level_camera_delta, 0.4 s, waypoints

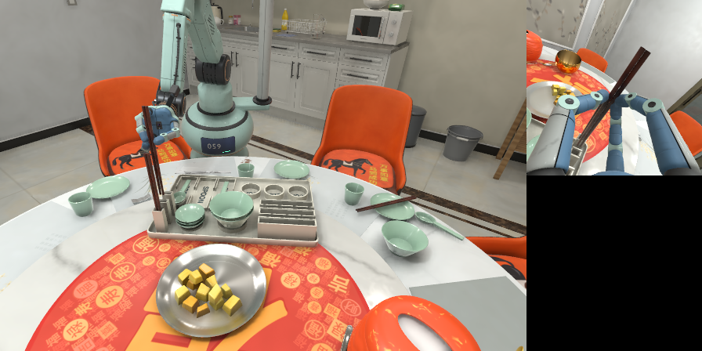R -246 289 591, 7 -1 -100, -100 0 -7, 7, tips 0 -17 146, 6 7 143, -6 7 143. Base. Camera 569, 1 54 84, 100 -2 0

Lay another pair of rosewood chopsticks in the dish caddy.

R500529499500501502493t500516492i488490490m512490491 B500500500
